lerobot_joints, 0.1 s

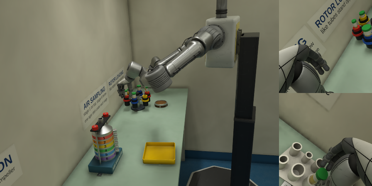R joints 50 51 -76 73 51 -28 37, 752 -345 931, 0 0 -100, 97 26 0, 30, tips 15 27 134, 26 73 135, 7 73 135, -11 43 71. L joints 32 64 -52 120 34 -58 51, 600 277 1052, 0 0 -100, -96 28 0, 49, tips 13 -18 134, 25 -83 135, 7 -84 136, -11 -43 71. Torso joints 925. Base. Camera -153 1537 1589, 43 -84 -33, -90 -44 -8
{"right_j1.pos": 49.9, "right_j2.pos": 51.4, "right_j3.pos": -75.8, "right_j4.pos": 73.2, "right_j5.pos": 51.3, "right_j6.pos": -27.9, "right_j7.pos": 37.0, "right_grip.pos": 29, "right_thumb_x.pos": 14.7, "right_thumb_y.pos": 27.3, "right_thumb_z.pos": 134.0, "right_index_x.pos": 26.0, "right_index_y.pos": 73.1, "right_index_z.pos": 135.3, "right_middle_x.pos": 6.5, "right_middle_y.pos": 73.5, "right_middle_z.pos": 135.4, "right_ring_x.pos": -10.9, "right_ring_y.pos": 43.2, "right_ring_z.pos": 71.4, "left_j1.pos": 31.7, "left_j2.pos": 63.9, "left_j3.pos": -52.1, "left_j4.pos": 120.0, "left_j5.pos": 34.5, "left_j6.pos": -57.5, "left_j7.pos": 51.2, "left_grip.pos": 48, "left_thumb_x.pos": 13.2, "left_thumb_y.pos": -18.1, "left_thumb_z.pos": 134.4, "left_index_x.pos": 25.2, "left_index_y.pos": -83.4, "left_index_z.pos": 135.5, "left_middle_x.pos": 6.7, "left_middle_y.pos": -83.9, "left_middle_z.pos": 135.6, "left_ring_x.pos": -10.6, "left_ring_y.pos": -43.3, "left_ring_z.pos": 71.1, "t1.pos": 925.5, "forward.pos": 0.0, "left.pos": 0.0, "turn_left.pos": 0.0}

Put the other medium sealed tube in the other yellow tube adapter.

{"right_j1.pos": 50.1, "right_j2.pos": 51.1, "right_j3.pos": -76.3, "right_j4.pos": 72.5, "right_j5.pos": 52.3, "right_j6.pos": -27.3, "right_j7.pos": 35.8, "right_grip.pos": 19, "right_thumb_x.pos": 16.2, "right_thumb_y.pos": 33.6, "right_thumb_z.pos": 134.0, "right_index_x.pos": 26.0, "right_index_y.pos": 68.1, "right_index_z.pos": 135.4, "right_middle_x.pos": 6.5, "right_middle_y.pos": 69.3, "right_middle_z.pos": 135.3, "right_ring_x.pos": -10.9, "right_ring_y.pos": 43.2, "right_ring_z.pos": 71.5, "left_j1.pos": 31.7, "left_j2.pos": 63.9, "left_j3.pos": -52.1, "left_j4.pos": 120.0, "left_j5.pos": 34.5, "left_j6.pos": -57.5, "left_j7.pos": 51.2, "left_grip.pos": 47, "left_thumb_x.pos": 13.4, "left_thumb_y.pos": -18.2, "left_thumb_z.pos": 134.4, "left_index_x.pos": 25.2, "left_index_y.pos": -83.6, "left_index_z.pos": 135.5, "left_middle_x.pos": 6.6, "left_middle_y.pos": -83.9, "left_middle_z.pos": 135.6, "left_ring_x.pos": -10.6, "left_ring_y.pos": -43.0, "left_ring_z.pos": 71.1, "t1.pos": 925.5, "forward.pos": 0.0, "left.pos": 0.0, "turn_left.pos": 0.0}
